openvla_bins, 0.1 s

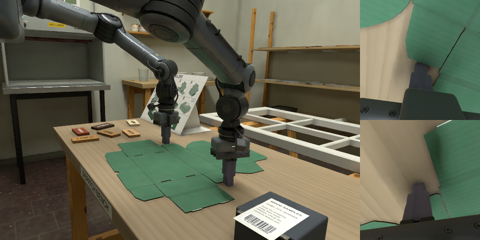R 134 168 752, -2 98 22, -96 4 -26, 0. L -58 86 1106, -3 97 22, -77 12 -62, 0. Camera 339, 2 -98 -22

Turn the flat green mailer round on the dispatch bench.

128 128 128 128 128 128 0 128 128 128 128 128 128 4
